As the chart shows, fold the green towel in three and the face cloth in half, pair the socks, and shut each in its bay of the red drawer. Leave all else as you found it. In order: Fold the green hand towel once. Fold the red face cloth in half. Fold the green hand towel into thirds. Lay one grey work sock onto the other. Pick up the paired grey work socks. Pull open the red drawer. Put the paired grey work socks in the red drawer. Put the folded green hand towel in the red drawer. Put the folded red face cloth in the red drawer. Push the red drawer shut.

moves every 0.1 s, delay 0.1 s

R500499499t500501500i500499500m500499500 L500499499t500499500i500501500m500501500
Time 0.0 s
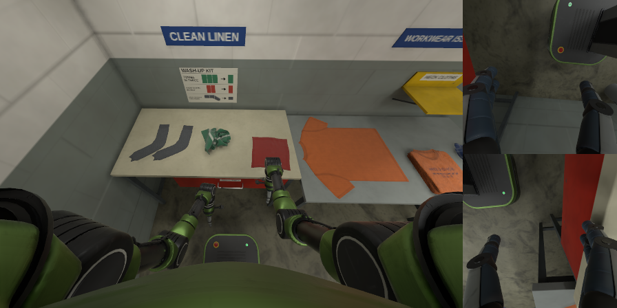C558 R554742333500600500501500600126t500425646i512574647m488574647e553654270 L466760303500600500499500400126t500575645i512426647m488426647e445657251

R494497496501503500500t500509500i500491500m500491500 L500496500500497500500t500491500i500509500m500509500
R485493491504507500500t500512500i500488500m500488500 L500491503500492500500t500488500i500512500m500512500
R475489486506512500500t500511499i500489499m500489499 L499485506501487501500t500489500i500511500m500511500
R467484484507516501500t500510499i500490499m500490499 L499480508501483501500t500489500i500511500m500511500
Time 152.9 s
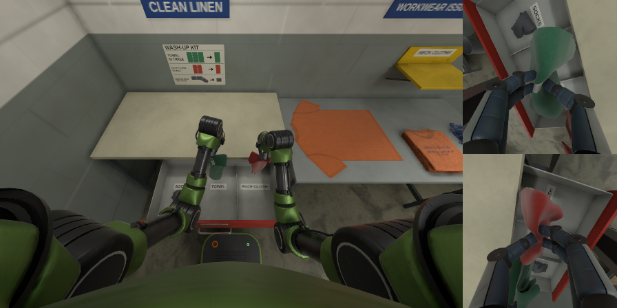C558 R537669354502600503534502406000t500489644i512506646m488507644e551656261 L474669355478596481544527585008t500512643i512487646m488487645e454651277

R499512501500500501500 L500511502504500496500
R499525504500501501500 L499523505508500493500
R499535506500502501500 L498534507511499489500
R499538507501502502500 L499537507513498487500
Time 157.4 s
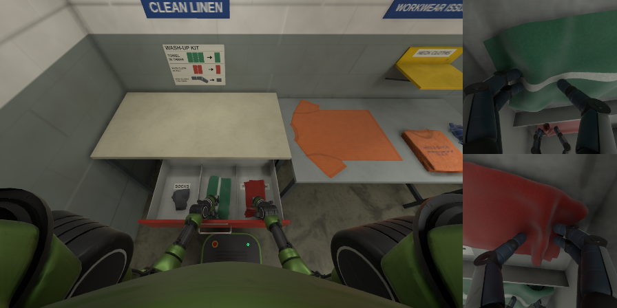C558 R536758308494600500524501403042t500470646i512529647m488529647e557655220 L474757311522598501525493596052t500535645i512464646m488468646e436655225

Lt500493499i500509499m500507499
Lt500498501i500504501m500504501
Lt500501502m500501501
Rm500501500 Lt500502502
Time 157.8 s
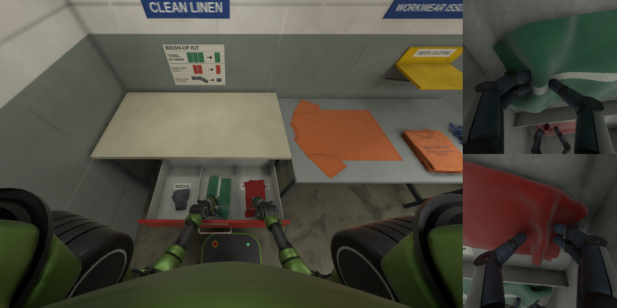C558 R536758308494600500524501403042t500470646i512529647m488529647e557655220 L474757311522598502525493596028t500523644i512477645m488479646e436655225

R500494500t500497500i500503500m500503500 L500495499500501500500t500503501i500498501m500498501
R500485500500500501500 L500487499t500508501i500492501m500492501
R500474499i500503500 L500477500500500499500t500513501i500486501m500485501
R500466499501500502500 L500470499500500498500t500513501i500487501m500485501
R500462498m500501500 L499465499501500497500i500491500m500490500
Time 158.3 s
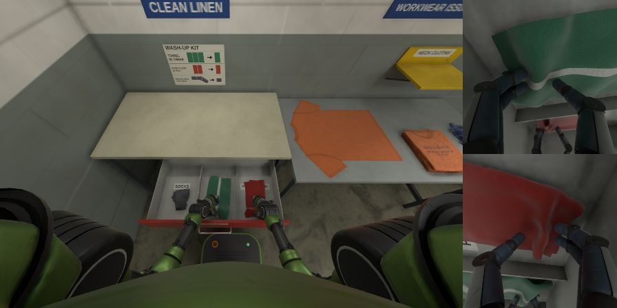C558 R536753308493600500524502403047t500467646i512532647m488531647e558654218 L474753310522597501526493596043t500531645i512470646m488471647e436655222

R500461499500499502500 L499463499501501498500
R498462498500495500500 L498461500501503500500
R496465497501491499500 L497459500501505503500
R493468495501486497500 L495455501501508507500
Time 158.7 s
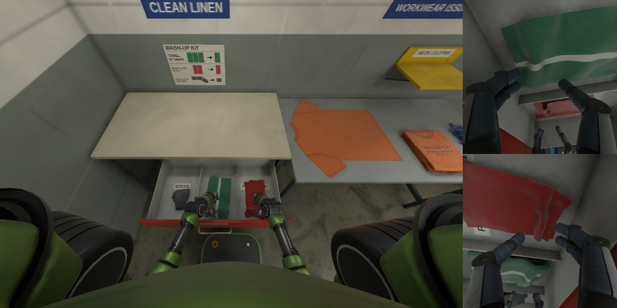C558 R536740308491600500526503403048t500467646i512532647m488532647e558652212 L474740311524597502527491596060t500539646i512462647m488462647e435653216

R491470493501482496500 L492453500501511511500
R489471492501479496500 L490452501500513513500
R489472492501478497500 L488453500500514514500
R489472492500478497500 L482456499500515512500
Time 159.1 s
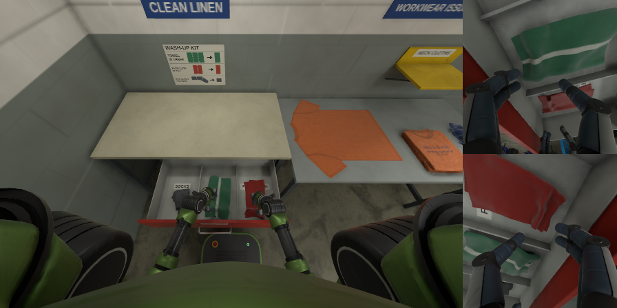C558 R533727305496600501548503412048t500467646i512532647m488532647e561650208 L470721311511599501542494591061t500539646i512462647m488462647e433651213

R489472492500478498500 L475462496499517509500
R489474490500478498500 L468469495497517505500
R489478486500478499500 L464475494494517502500
R489485479500478499500 L463480495491516499500
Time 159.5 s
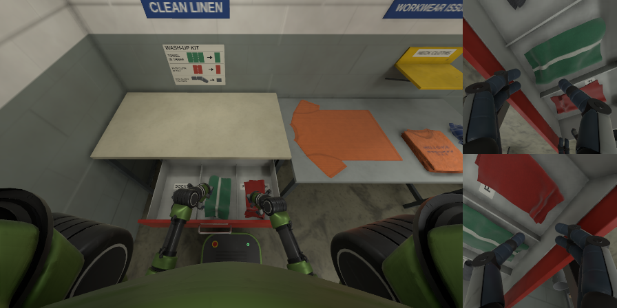C558 R529717302499600501570501429048t500467646i512532647m488532647e563649206 L461708309501600498559501580061t500539646i512462647m488462647e439651211

R489492473500477500500 L465483495489515498500
R489497468500477500500 L465485495490514497500
R490499466500478500500 L464484495493514497500
R490501464499478500500 L465485494498513496500
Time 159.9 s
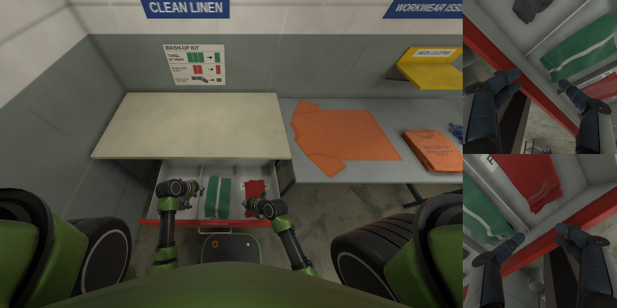C558 R525714292500600501588501452048t500467646i512532647m488532647e567646201 L448702307502599487574507567061t500539646i512462647m488462647e448654219

R490501463499478500500 L468486494501512497500
R489501463500478500500 L477490495502509498500
R490501463500478500500
R491501467499480500500 L496498499501502500500
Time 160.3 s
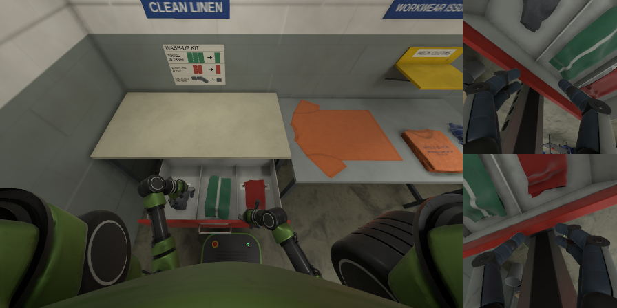C558 R522714281500600501597500475048t500467646i512532647m488532647e574643199 L438697306504599487582504557061t500539646i512462647m488462647e451655223

R492501472499482501500
R494501480499488501500
hold
R498500496500498500500
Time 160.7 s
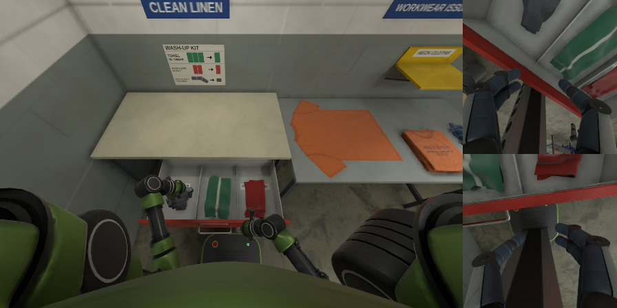C558 R519715270500600501600500497048t500467646i512532647m488532647e583641199 L437697305504599488583503556061t500539646i512462647m488462647e451655223

hold
hold
R500502500
R500511501502500500500
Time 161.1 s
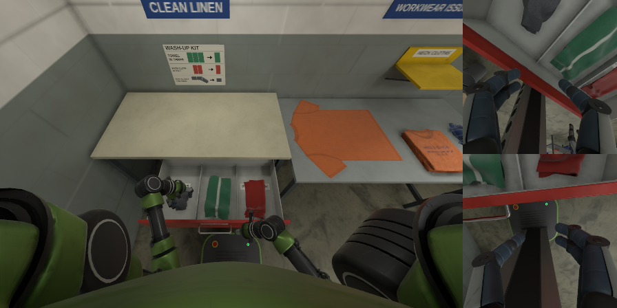C558 R518715269500600501600500499048t500467646i512532647m488532647e584641200 L437697305504599488583503556061t500539646i512462647m488462647e452655223

R500521504505500500500
R500527511509500500500
R500527520511500500500
R500520531514500500500
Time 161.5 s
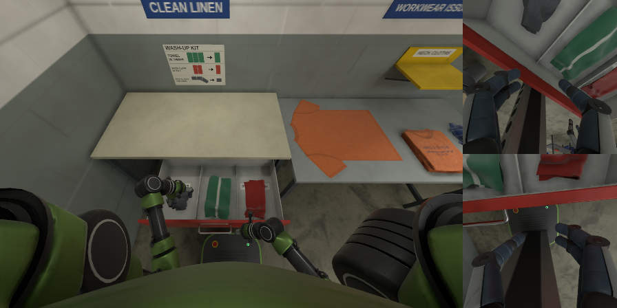C558 R518722272500600508600500499048t500467646i512532647m488532647e584642201 L437697305504599488583503556061t500539646i512462647m488462647e451655223

R500512541516500500500
R500506547517500500500
R498502555518499500500
R499502556517499500500
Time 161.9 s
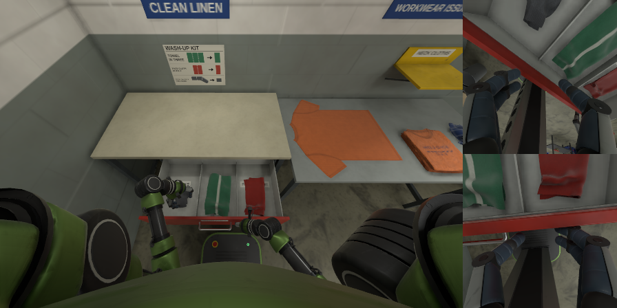C558 R518727284500597524600500498048t500467646i512532646m488532647e580644203 L437697306504599488583503556061t500539646i512462647m488462647e451655224

R499501558516499500500i500501501
R500501561515500500500
R500500563514500500500
R500499565513499500500
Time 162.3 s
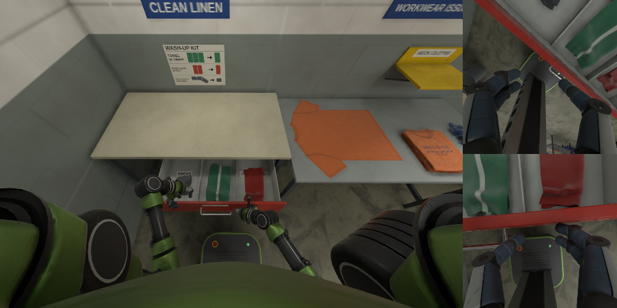C558 R518728304500591542600500499048t500467646i512532646m488532647e571648207 L437697306504599488583503556061t500539646i512462647m488462647e452655223

R500499567512499500500
R500498568511499500500
R500498568512500499500
R500498568512500499500
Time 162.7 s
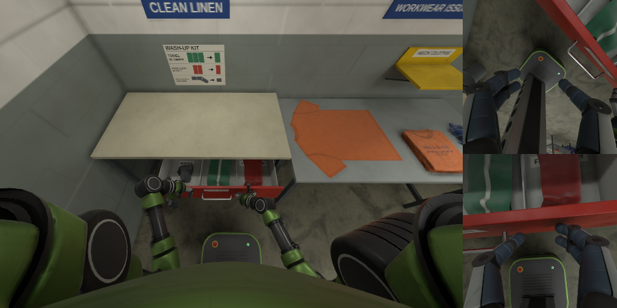C558 R519728327500584554600501499048t500467646i512532647m488532647e561654219 L437697306504599488583503556061t500539646i512462647m488462647e452655223

R500498567512500499500i500502501
R500497565511499500500i500502500
R500497562510499500500
R500497555507499500500
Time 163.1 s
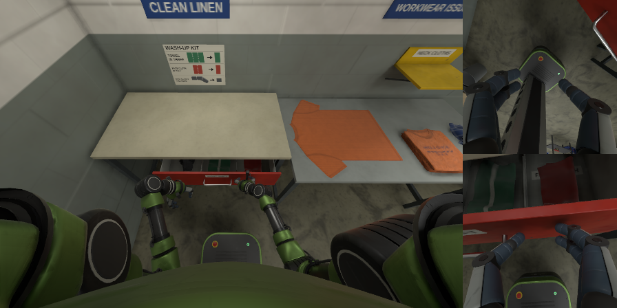C558 R519728352501575566600500499048t500467646i512532647m488532647e554658238 L437697305504599488583503556061t500539646i512462647m488462647e452655223

R500497547505499500500
R500498536
R500498527
R500498516
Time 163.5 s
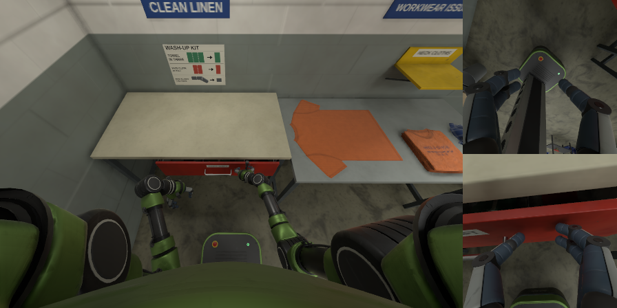C558 R519728368500571570600500499048t500467646i512533646m488532647e552658250 L437697305504599488583503556061t500539646i512462647m488462647e452655223

Ri500501501
hold
hold
hold
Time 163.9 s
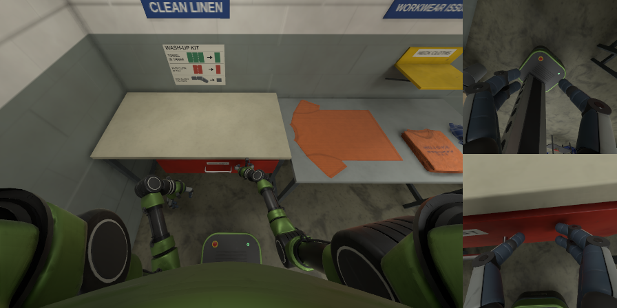C558 R519728370500571570600500499048t500467646i512532647m488532647e552657252 L437697305504599488583503556061t500539646i512462647m488462647e452655223

R499498504
R499497506
R499497508
R500497509
R500497509
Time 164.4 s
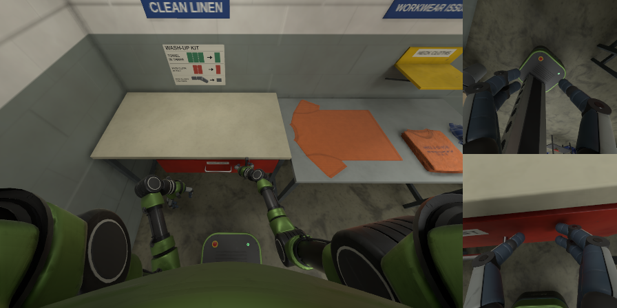C558 R519728372501571570600500499048t500467646i512533647m488532647e551657254 L437697305504599488583503556061t500539646i512462647m488462647e452655223

R500497509
R500496509
R500496509
R500496511
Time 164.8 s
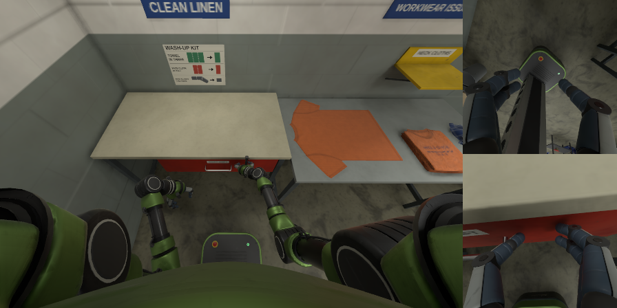C558 R519728374501572570600500499048t500467646i512532646m488532647e551657256 L437697305504599488583503556061t500539646i512462647m488462647e452655223

R500500500500500500500
hold
hold
Ri500502501
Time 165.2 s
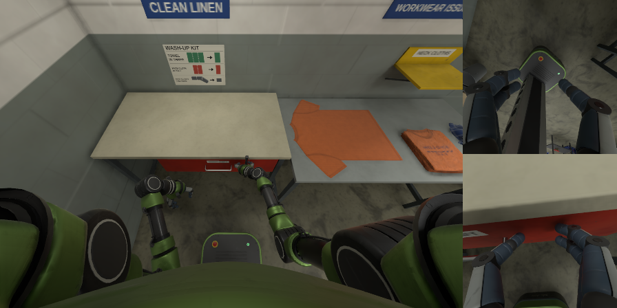C558 R519728373501572570600500498048t500467646i512532647m488532647e551657255 L437697305504599488583503556061t500539646i512462647m488462647e452655223

hold
hold
R500495489498499500500
R500492476496499500500
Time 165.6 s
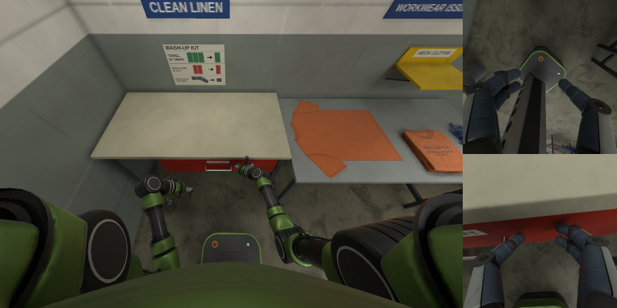C558 R519728373501572570600500498048t500467646i512532647m488532647e551657255 L437697305504599488583503556061t500539646i512462647m488462647e452655223

R500488460494499500500
R500486450494499500500i500499499
R500484446493499500500
R500484447493499500500
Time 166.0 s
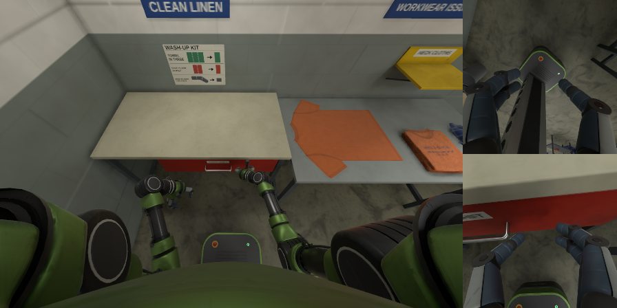C558 R519725361501576565600500499049t500467646i512533647m488532647e553658243 L437697305504599488583503556061t500539646i512462647m488462647e452655222

R500486454493500500500
R500489462494500500500
R500493476
hold
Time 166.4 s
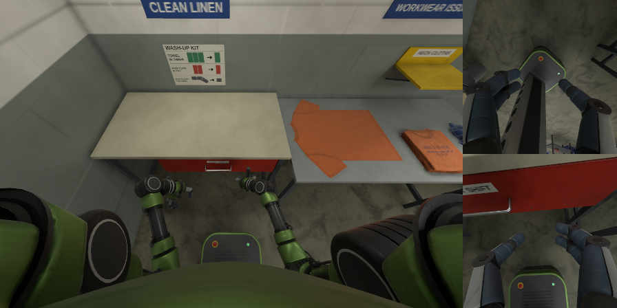C558 R519720343500582558600500500048t500467646i512532647m488532647e557656228 L437697305504599488583503556061t500539646i512462647m488462647e452655223

hold
hold
hold
hold
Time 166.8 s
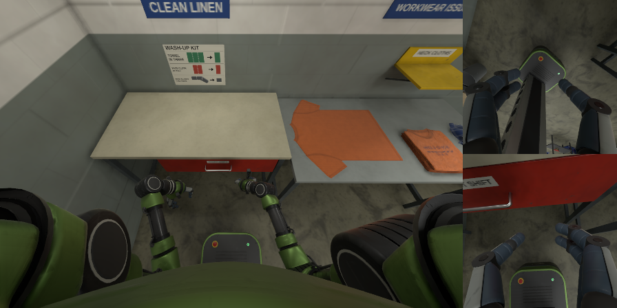C558 R519719341500582557600500500048t500467646i512532647m488532647e557656227 L437697305504599488583503556061t500539646i512462647m488462647e452655223

hold
hold
hold
hold
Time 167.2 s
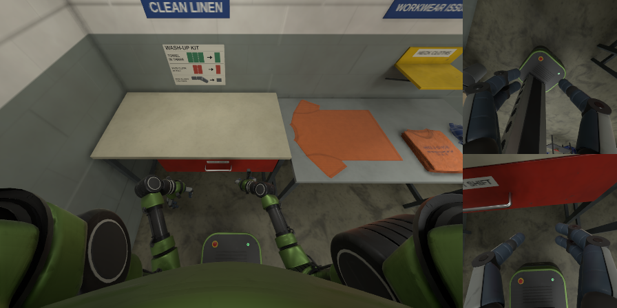C558 R519719341500582557600500500048t500467646i512532647m488532647e557656227 L437697305504599488583503556061t500539646i512462647m488462647e452655223

hold
hold
hold
hold
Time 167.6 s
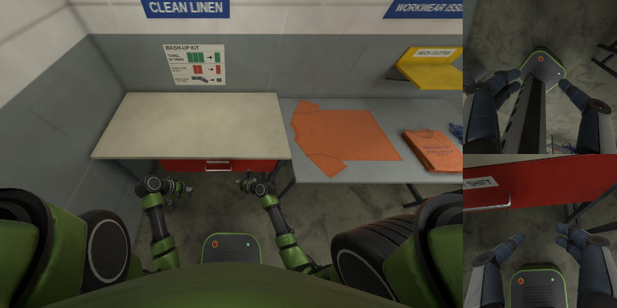C558 R519719341500582557600500500048t500467646i512532647m488532647e557656227 L437697305504599488583503556061t500539646i512462647m488462647e452655223

done
